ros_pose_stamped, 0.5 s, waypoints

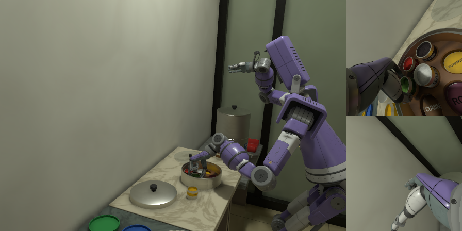R 500 -290 548, 95 25 -17, 23 -97 -12, 96, tips 15 -12 123, 21 106 124, 4 106 125, -13 107 122. L 510 282 50, -2 38 -92, -100 -6 0, 29, tips 15 -16 124, 15 -74 126, 6 -45 63, -10 -42 56. Base. Camera 98 1574 744, 37 -89 -27, -92 -39 3
right_pose: {position: {x: 0.5004, y: -0.2901, z: 0.5485}, orientation: {x: -0.763, y: -0.049, z: -0.633, w: 0.120}}
right_gripper: {position: 0.0960}
right_thumb: {thumb_x: 0.0150, thumb_y: -0.0120, thumb_z: 0.1231}
right_index: {index_x: 0.0211, index_y: 0.1056, index_z: 0.1242}
right_middle: {middle_x: 0.0040, middle_y: 0.1063, middle_z: 0.1253}
right_ring: {ring_x: -0.0125, ring_y: 0.1067, ring_z: 0.1216}
left_pose: {position: {x: 0.5103, y: 0.2820, z: 0.0498}, orientation: {x: -0.716, y: 0.671, z: 0.140, w: 0.135}}
left_gripper: {position: 0.0288}
left_thumb: {thumb_x: 0.0153, thumb_y: -0.0157, thumb_z: 0.1243}
left_index: {index_x: 0.0154, index_y: -0.0743, index_z: 0.1256}
left_middle: {middle_x: 0.0064, middle_y: -0.0448, middle_z: 0.0631}
left_ring: {ring_x: -0.0099, ring_y: -0.0422, ring_z: 0.0562}
base: {forward: 0.0000, left: 0.0000, turn_left: 0.000}

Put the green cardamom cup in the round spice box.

left_pose: {position: {x: 0.5106, y: 0.2820, z: 0.0450}, orientation: {x: -0.716, y: 0.671, z: 0.140, w: 0.135}}
left_gripper: {position: 0.0354}
left_thumb: {thumb_x: 0.0149, thumb_y: -0.0103, thumb_z: 0.1243}
left_index: {index_x: 0.0150, index_y: -0.0804, index_z: 0.1258}
left_middle: {middle_x: 0.0064, middle_y: -0.0443, middle_z: 0.0651}
left_ring: {ring_x: -0.0099, ring_y: -0.0417, ring_z: 0.0582}
